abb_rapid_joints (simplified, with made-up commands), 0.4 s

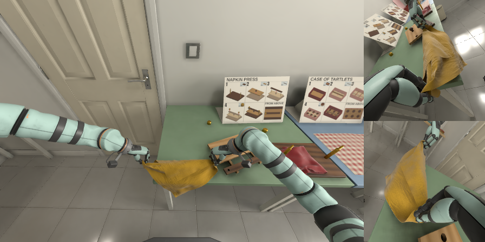R joints 32 42 -22 111 98 -97 13, 434 -156 59, -15 0 -99, 45 89 -7, 0, tips 12 37 105, 20 39 105, 5 47 106. L joints 107 65 -129 112 -50 14 138, 433 173 60, -15 0 -99, -45 89 6, 0, tips 12 -35 105, 20 -40 105, 6 -41 107. Torso joints 238. Base. Head 0 34. Camera 151 0 570, 74 0 -67, 0 -100 0
T_ROB_R: MoveAbsJ [32.1,41.8,-22.3,110.5,98.3,-97.4,13.3], v10, fine, tool0;
T_ROB_R: g_MoveTo 0.0;
T_ROB_R: Set_thumb [11.9,37.4,105.2];
T_ROB_R: Set_index [20.4,39.1,104.5];
T_ROB_R: Set_middle [5.2,46.6,105.9];
T_ROB_L: MoveAbsJ [106.5,64.9,-129.1,111.7,-49.5,14.2,138.3], v10, fine, tool0;
T_ROB_L: g_MoveTo 0.0;
T_ROB_L: Set_thumb [11.6,-35.4,104.5];
T_ROB_L: Set_index [20.2,-40.1,104.9];
T_ROB_L: Set_middle [6.2,-41.3,107.0];
Set_torso [238.3];
Set_base [0.0,0.0,0.0];
Set_head [0.1,34.3];

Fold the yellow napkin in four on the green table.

T_ROB_R: MoveAbsJ [41.1,34.8,-20.8,92.5,91.5,-94.3,4.4], v300, fine, tool0;
T_ROB_R: g_MoveTo 0.5;
T_ROB_R: Set_thumb [13.9,48.9,101.3];
T_ROB_R: Set_index [18.5,34.8,103.0];
T_ROB_R: Set_middle [5.0,42.0,103.6];
T_ROB_L: MoveAbsJ [99.3,59.5,-118.9,93.5,-47.3,21.1,132.6], v300, fine, tool0;
T_ROB_L: Set_thumb [14.4,-53.5,96.9];
T_ROB_L: Set_index [16.8,-32.0,101.2];
T_ROB_L: Set_middle [4.3,-30.3,100.4];
Set_torso [239.3];
Set_base [-0.2,-0.2,0.0];
Set_head [0.1,34.1];
